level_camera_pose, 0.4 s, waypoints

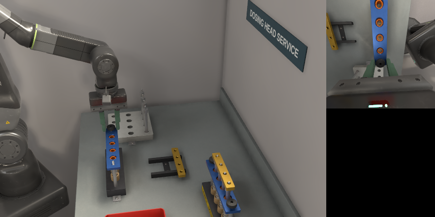R -181 683 1038, 0 100 0, -98 0 -21, 32. Camera 809, -1 51 86, 100 2 0
R455671510500600500402500479032

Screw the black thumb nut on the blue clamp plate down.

R455671510500600500462500407032
